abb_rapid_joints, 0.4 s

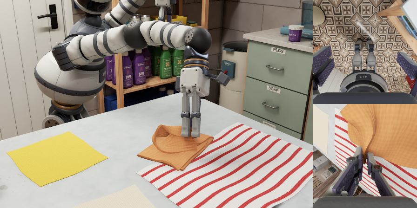R joints 131 10 -73 41 37 -67 154, 501 -612 67, 0 -56 -83, 31 79 -53, 7. L joints 157 7 85 76 -45 -102 71, 344 -8 196, 0 0 -100, 0 -100 0, 120. Torso joints 391. Camera 543 -1384 451, -15 91 -38, 99 16 -1
T_ROB_R: MoveAbsJ [131.1,10.2,-72.5,40.6,37.0,-67.5,154.0], vmax, fine, tool0;
T_ROB_R: g_MoveTo 7.3;
T_ROB_L: MoveAbsJ [157.0,7.5,84.6,75.7,-45.0,-102.0,71.0], vmax, fine, tool0;
T_ROB_L: g_MoveTo 120.0;
Set_torso [390.8];

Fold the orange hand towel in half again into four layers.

T_ROB_R: MoveAbsJ [125.8,5.1,-77.1,42.2,32.8,-65.2,159.5], vmax, fine, tool0;
T_ROB_R: g_MoveTo 4.3;
